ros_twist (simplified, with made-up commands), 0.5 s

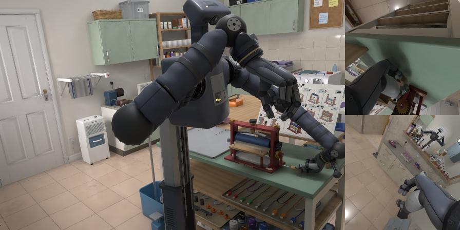R 410 -343 513, 0 0 -100, 100 -1 0, 15, tips 15 32 124, 24 62 125, 6 62 125, -10 40 66, -22 39 59. L 369 370 32, -95 -4 -30, -19 -68 71, 8, tips 16 -31 124, 15 -62 126, 6 -45 63, -10 -43 56, -22 -42 51. Base. Camera 545 -1004 701, -53 81 -26, 85 52 -8

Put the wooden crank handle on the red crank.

right_twist: {linear: {x: 0.000, y: 0.000, z: 0.000}, angular: {x: 0.00, y: 0.00, z: 0.00}}
right_gripper: {position: 0.016}
right_thumb: {thumb_x: 0.000, thumb_y: 0.000, thumb_z: 0.000}
right_index: {index_x: 0.000, index_y: 0.000, index_z: 0.000}
right_middle: {middle_x: 0.000, middle_y: 0.000, middle_z: 0.000}
right_ring: {ring_x: 0.000, ring_y: 0.000, ring_z: 0.000}
right_little: {little_x: 0.000, little_y: 0.000, little_z: 0.000}
left_twist: {linear: {x: -0.005, y: 0.000, z: 0.000}, angular: {x: -0.01, y: -0.04, z: -0.07}}
left_gripper: {position: 0.000}
left_thumb: {thumb_x: -0.003, thumb_y: 0.002, thumb_z: 0.000}
left_index: {index_x: 0.001, index_y: 0.004, index_z: -0.003}
left_middle: {middle_x: 0.000, middle_y: 0.000, middle_z: 0.000}
left_ring: {ring_x: 0.000, ring_y: 0.000, ring_z: 0.000}
left_little: {little_x: 0.000, little_y: 0.000, little_z: 0.000}
cmd_vel: {linear: {x: 0.000, y: 0.000}, angular: {z: 0.000}}
